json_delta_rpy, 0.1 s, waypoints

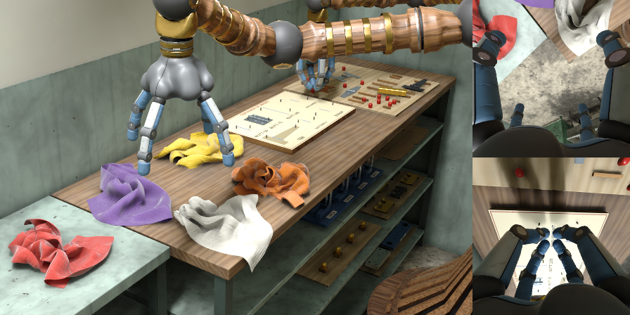R 638 -194 82, -5 1 -100, -67 74 4, 15, tips 0 -18 179, 17 0 179, 0 17 179, -18 0 179. L 519 800 259, 0 0 -100, 0 -100 0, 195, tips 0 110 179, 110 0 179, 0 -110 179, -110 0 179. Base. Camera -95 1694 746, 43 -79 -43, -87 -49 2

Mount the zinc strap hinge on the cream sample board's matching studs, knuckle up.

{"right": {"position": {"x": -8.8, "y": -28.5, "z": 0.3}, "rotation": {"roll": -0.7, "pitch": -3.1, "yaw": 0.0}, "thumb": {"thumb_x": 0.0, "thumb_y": 1.0, "thumb_z": 0.0}, "index": {"index_x": -0.7, "index_y": 0.0, "index_z": 0.0}, "middle": {"middle_x": 0.1, "middle_y": -0.7, "middle_z": 0.0}, "ring": {"ring_x": 0.7, "ring_y": 0.0, "ring_z": 0.0}}, "left": {"position": {"x": 0.3, "y": 0.4, "z": -0.2}, "rotation": {"roll": 0.1, "pitch": -0.1, "yaw": 0.0}}, "base": {"forward": 0.3, "left": 0.2, "turn_left": 0.1}}
